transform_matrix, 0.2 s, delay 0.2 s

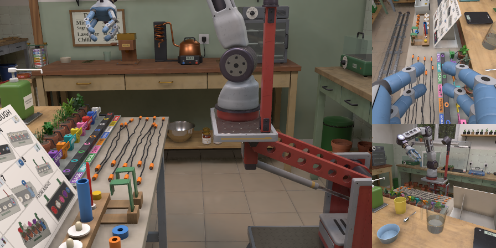R 767 63 1210, 0 77 -64, 100 1 1, 24, tips 18 -20 147, 18 20 147, -18 20 147, -18 -20 147. Base. Camera 437 1382 1295, 3 -95 -30, -100 -2 -2
matrix: -0.014 1.000 -0.002 0.767 0.641 0.011 0.768 0.063 0.768 0.009 -0.641 1.210; gripper: 0.024; thumb: 0.018 -0.020 0.147; index: 0.018 0.020 0.147; middle: -0.018 0.020 0.147; ring: -0.018 -0.020 0.147
base: 0.000 0.000 0.000

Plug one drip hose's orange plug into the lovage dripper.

matrix: -0.014 1.000 -0.004 0.767 0.641 0.012 0.767 0.062 0.767 0.008 -0.642 1.171; gripper: 0.025; middle: -0.018 0.021 0.146
